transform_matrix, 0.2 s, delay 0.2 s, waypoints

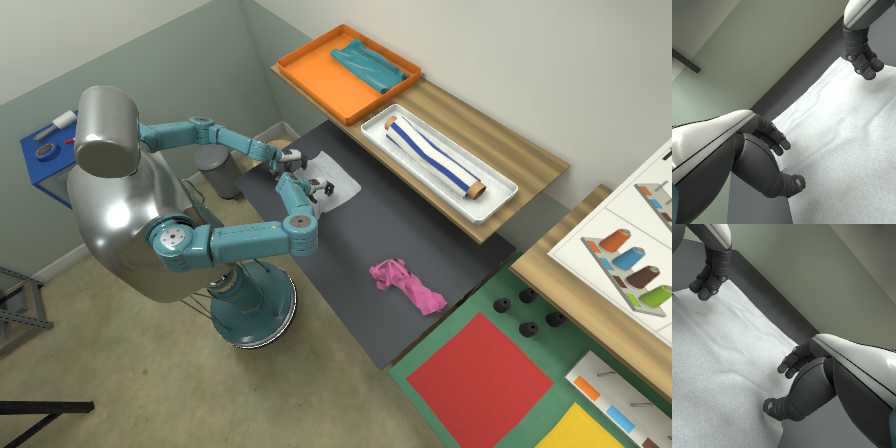R 524 -100 49, 3 0 -100, 100 0 3, 43, tips 15 18 124, 21 75 125, 4 77 125. L 528 76 51, 3 0 -100, -100 0 -3, 42, tips 15 -17 124, 21 -73 125, 4 -75 125. Base. Camera 250 -797 1073, 20 47 -86, 80 -59 -13
right matrix: -0.004 1.000 0.026 0.524 1.000 0.004 0.003 -0.100 0.003 0.026 -1.000 0.049; gripper: 0.043; thumb: 0.015 0.018 0.124; index: 0.021 0.075 0.125; middle: 0.004 0.077 0.125
left matrix: 0.004 -1.000 0.030 0.528 -1.000 -0.004 -0.004 0.076 0.004 -0.030 -1.000 0.051; gripper: 0.042; thumb: 0.015 -0.017 0.124; index: 0.021 -0.073 0.125; middle: 0.004 -0.075 0.125
base: 0.000 0.000 0.000

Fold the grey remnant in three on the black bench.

right matrix: -0.002 1.000 0.025 0.499 1.000 0.002 0.001 -0.107 0.001 0.025 -1.000 0.055; gripper: 0.039; thumb: 0.015 0.020 0.124; index: 0.021 0.074 0.126; middle: 0.004 0.075 0.125
left matrix: 0.006 -1.000 0.009 0.507 -1.000 -0.006 -0.002 0.084 0.002 -0.009 -1.000 0.056; gripper: 0.040; thumb: 0.015 -0.019 0.124; index: 0.021 -0.074 0.125; middle: 0.004 -0.074 0.125
base: -0.001 0.000 0.000
